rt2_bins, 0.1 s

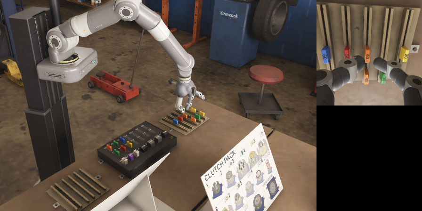R 648 152 78, 5 10 -99, 45 89 11, 13, tips 0 -19 176, 30 120 161, 0 17 178, -30 124 157. Base. Camera 878 -1318 983, -21 83 -52, 97 26 2

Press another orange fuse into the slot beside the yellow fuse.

0 128 128 128 128 128 128 233 128 128 128 128 127 129 128 128 128 128 128 128 128 128 128
